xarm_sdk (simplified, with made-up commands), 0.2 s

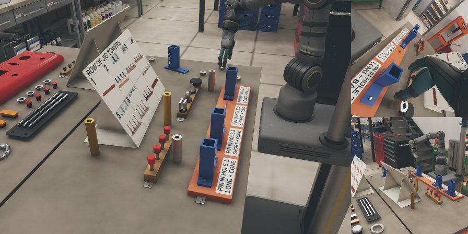R 338 -72 1043, -1 -3 -100, 19 98 -3, 67, tips 13 -1 104, 18 78 105, 3 78 105. Base. Camera 218 1090 1521, 23 -81 -54, -96 -27 0
arm.set_servo_cartesian([338.4, -71.8, 1042.7, -178.1, 0.0, 169.1])
arm.set_gripper_position(704)
arm.move_thumb(12.9, -1.1, 104.3)
arm.move_index(17.9, 78.2, 104.9)
arm.move_middle(3.4, 78.3, 105.0)
base.move(0.0, 0.0, 0.0)

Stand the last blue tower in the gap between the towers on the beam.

arm.set_servo_cartesian([374.8, -100.0, 1045.6, -178.2, 0.5, 156.1])
arm.set_gripper_position(700)
arm.move_thumb(13.0, -0.1, 104.6)
arm.move_index(17.9, 78.1, 104.7)
arm.move_middle(3.4, 78.1, 104.9)
base.move(0.0, -0.1, 0.0)
